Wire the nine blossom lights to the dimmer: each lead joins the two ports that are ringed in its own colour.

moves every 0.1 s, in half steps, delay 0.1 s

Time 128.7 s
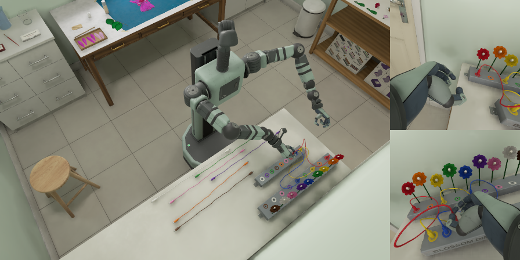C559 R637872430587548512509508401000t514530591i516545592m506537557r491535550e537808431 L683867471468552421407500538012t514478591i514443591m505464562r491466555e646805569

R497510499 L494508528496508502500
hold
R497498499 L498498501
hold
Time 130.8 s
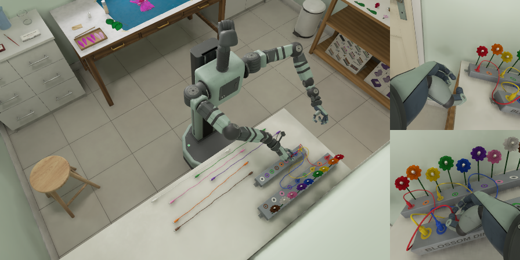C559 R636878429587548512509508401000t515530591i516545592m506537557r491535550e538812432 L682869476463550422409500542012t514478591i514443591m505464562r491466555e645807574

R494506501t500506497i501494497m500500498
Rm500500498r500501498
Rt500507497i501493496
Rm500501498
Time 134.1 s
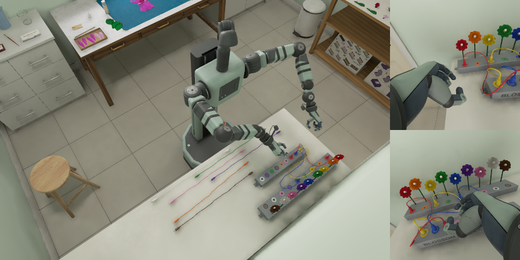C559 R622862430586550511509507401012t514522591i514557591m505537562r491534555e525801423 L668866463474579445417511554012t514478591i514443591m505464562r491466555e647800567

R428498452490494528500 L465492471519508481500
R422508441489492531500 L464492469518508482500
R420512438487492532500 L465492471518508482500
R420512438487492532500e443476487 L465490471519506481500
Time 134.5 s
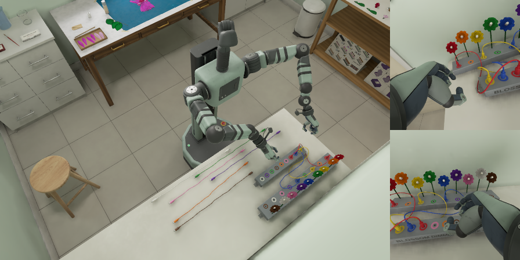C559 R606862420573567511514501401012t514522591i514557591m505537562r491534555e513793419 L661865457484589458422514561012t514478591i514443591m505464562r491466555e648794556

R421512439488490533500e447480489 L466490470519506481500
R421512439488490533500e452480494 L465492471520508483500
R421512439487492532500 L466494473520508483500
R421512439487492532500 L465492471518506482500
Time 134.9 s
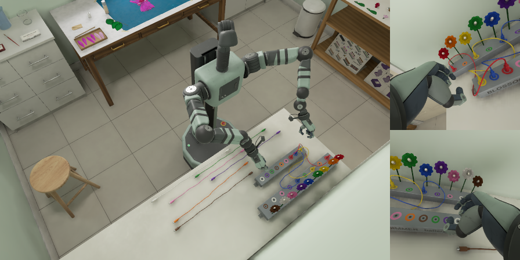C559 R588865406553584508521496402012t514522591i514557591m505537562r491534555e501787416 L654864451495596473427516567012t514478591i514443591m505464562r491466555e647786542

R421512439487492532500 L465490471518506482500
R423512439487492532500 L465492471519508481500
R424512440487492532500 L465494471519508481500
R422514441487492532500e475498499 L466494473519506481500
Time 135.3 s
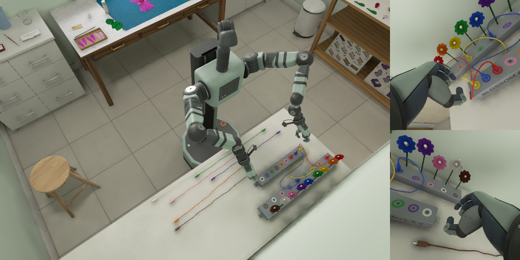C559 R571869392531595502529492405012t514522591i514557591m505537562r491534555e492783416 L647862445508599486434516573012t514478591i514443591m505464562r491466555e641779525

R422514441487492532500e477502499 L466494473519506481500
R424514440487492532500e484500499 L466494473519508484500
R424514440485492532500e489500501 L466498473519508484500
R425514442485492532500e491502500 L467504472519508481500
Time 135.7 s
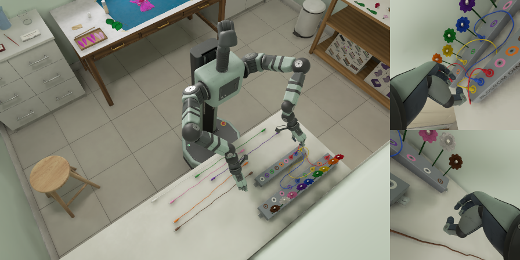C559 R553872378508599493537491408012t514522591i514557591m505537562r491534555e486783416 L639861438521598500440513579012t514478591i514443591m505464562r491466555e631775509

R425514442488492533500e495506498 L467510472519506481500
R424514440488492533500 L466514473518506482500
R423516443487492532500 L467520475518508482500
R424514445487490532500 L468524474519508481500
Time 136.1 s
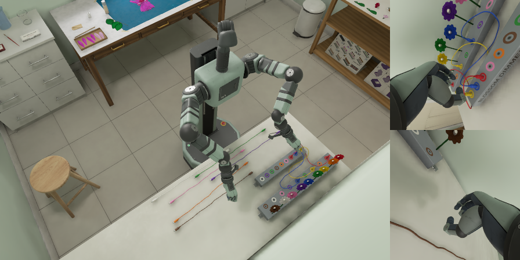C559 R535876364484597483546492411012t514522591i514557591m505537562r491534555e484783416 L632863432535593512446510583012t514478591i514443591m505464562r491466555e619777494

R423514443485490532500 L468524474519508481500
R425516442485492532500 L467524475518508482500
R426514444487492532500 L469524475516506483500
R429512446488492529500 L474522480515506485500
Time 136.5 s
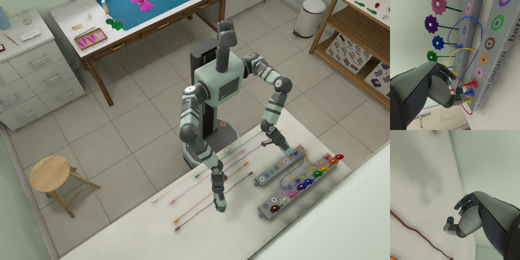C559 R517880350463588472553495415012t514522591i514557591m505537562r491534555e484786416 L625868426549584523452504587012t514478591i514443591m505464562r491466555e604784483

R444510457490494523500 L478516484512506489500
R460506471491496518500e506524495 L486510489509504491500
R480502488 L492504497
R495498498497500504500
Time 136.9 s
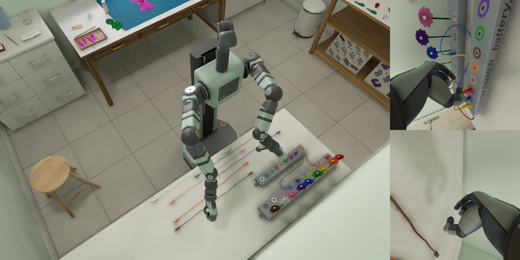C559 R504882340449578463558500418012t514522591i514557591m505537562r491534555e485790415 L621872422558576529455500589012t514478591i514443591m505464562r491466555e594791477

hold
R500498504500500500500 L502500504
hold
R499498503
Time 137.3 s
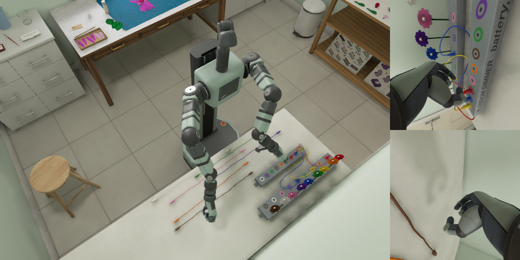C559 R503882339448576463558500419012t514522591i514557591m505537562r491534555e485790415 L620872422558576529455500589012t514478591i514443591m505464562r491466555e593791477

hold
R502496504
R503496505 L503500505
hold
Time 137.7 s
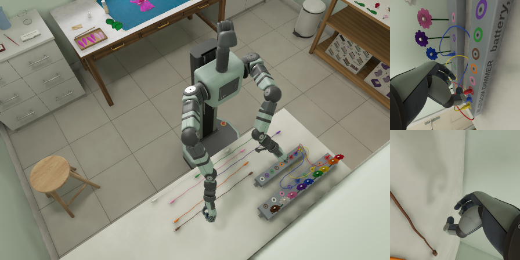C559 R503882339448577463558500419012t514522591i514557591m505537562r491534555e485790415 L620872422558576529455500589012t514478591i514443591m505464562r491466555e593791477

hold
hold
B497498500
B490493500
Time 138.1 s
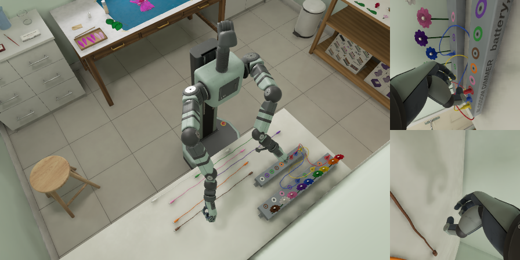C559 R503882339448577463558500419012t514522591i514557591m505537562r491534555e485790415 L621873422558576529455500589012t514478591i514443591m505464562r491466555e594791477

B479486501
B468479501
L492492506 B459474501
R496496505 B453470501
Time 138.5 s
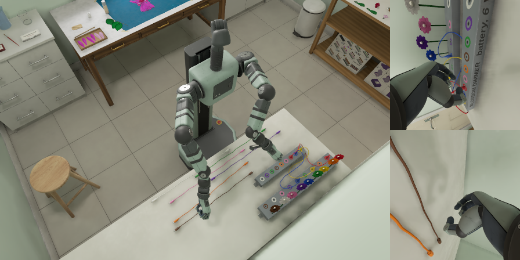C559 R492882344448577463558500419012t514522591i514557591m505537562r491534555e476790418 L609873427558576529455500589012t514478591i514443591m505464562r491466555e584791481

B450467501
B449466501
B451468501
B455471501
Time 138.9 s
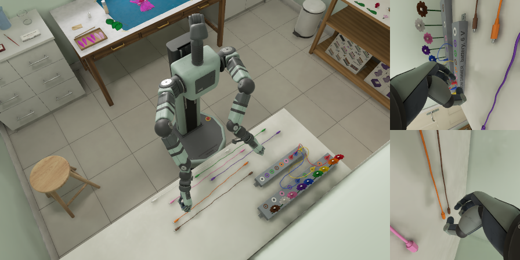C559 R468882354448577462558500419012t514522591i514557591m505537562r491534555e452790428 L584872437558576529455500589012t514478591i514443591m505464562r491466555e560791491

L504500503500500500500 B462475501
B470480501
L504502503 B480487500
B491494500
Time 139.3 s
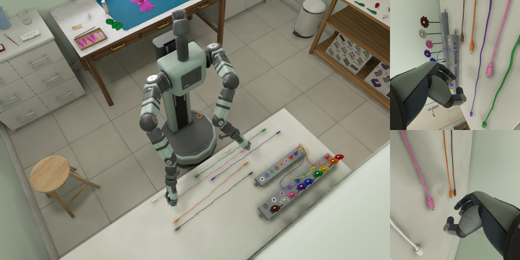C559 R451882362448577462559500419012t514522591i514557591m505537562r491534555e434790436 L567872445558576530455500589012t514478591i514443591m505464562r491466555e541791499

hold
hold
hold
hold
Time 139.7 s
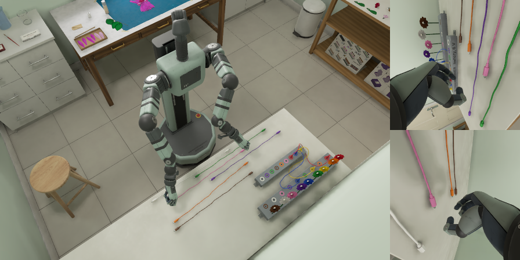C559 R451882362448577462559500419012t514522591i514557591m505537562r491534555e432790437 L567873445558576530454500589012t514478591i514443591m505464562r491466555e539791500

hold
hold
hold
hold
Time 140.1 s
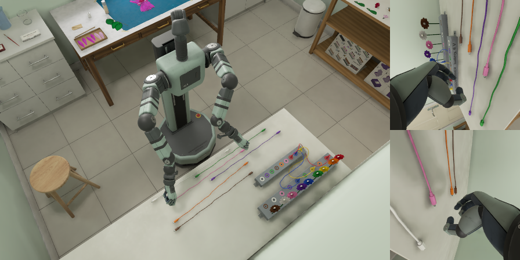C559 R449882362448577462559500419012t514522591i514557591m505537562r491534555e431790437 L566872445558576529455500589012t514478591i514443591m505464562r491466555e539791500

R513512511 L497516499
R524526519 L491532496
R533536524 L486544491499498498500
R535540525498500501500 L488550490
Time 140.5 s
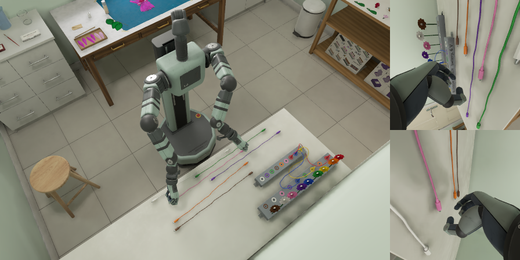C559 R453886364448577462559500419012t514522591i514557591m505537562r491534555e433792436 L565877444558576530454500589012t514478591i514443591m505464562r491466555e537794499

R525534518 L488552490
R513524511 L487550493502500499500
R505516506 L491540496e486558498
R502510504 L495530498e494546501
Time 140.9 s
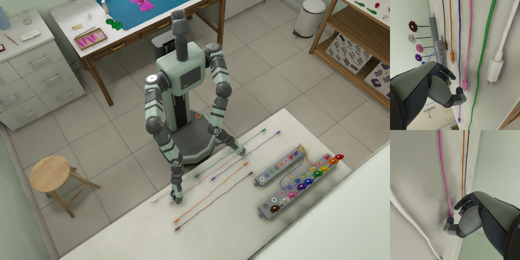C559 R458894367448576462559500419012t514522591i514557591m505537562r491534555e439798436 L562889442558575531454499589012t514478591i514443591m505464562r491466555e531806497

R500504504 L499522503e496532502
L500514504
R499500503 L502506504
hold
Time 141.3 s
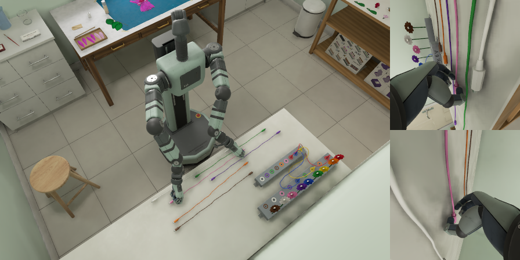C559 R458895368448576462559500419012t514522590i514557591m505537562r491534555e440799436 L562893441558575531453500588012t514478591i514443591m505464562r491466555e531813497

Lt501500500
R501498502
Rt500501500i500499500 Lt501498500i500501501
Rt501505500i501495500 Lt501495500i501504501
hold
Ri501495500 Li501505500
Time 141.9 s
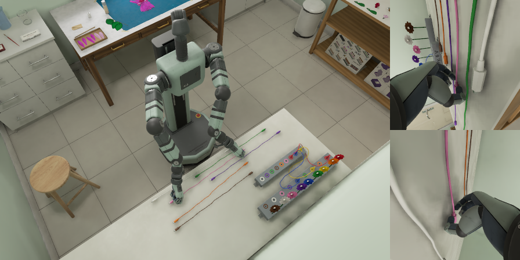C559 R458895367448576462559500419008t514525590i515555591m505537562r491534555e440799436 L562893441559575531453500589008t514475591i515445592m505464562r491466555e531813497

Ri500495500 Lt500498500i500505500
Ri500495500 L498502505500500500500i500505500
Rt500501500i500495500 Lt500498500i500505500
Rt500502500i501495500 Lt500498500i501505500
